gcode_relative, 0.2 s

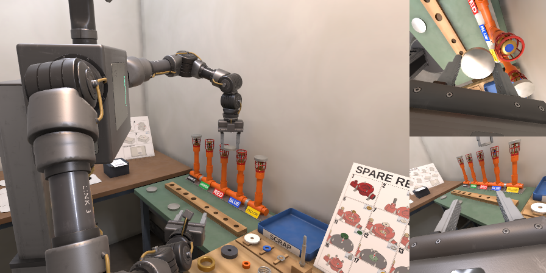R 333 -3 186, 31 95 0, 95 -31 0, 66. L 537 406 291, 0 0 -100, 99 -16 0, 58. Base. Camera 268 -837 668, 12 96 -25, 99 -12 1

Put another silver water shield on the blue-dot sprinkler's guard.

T2 G91 G1 X32.9 Y12.5 Z16.7 A0.0 B0.0 C0.0 S47.7
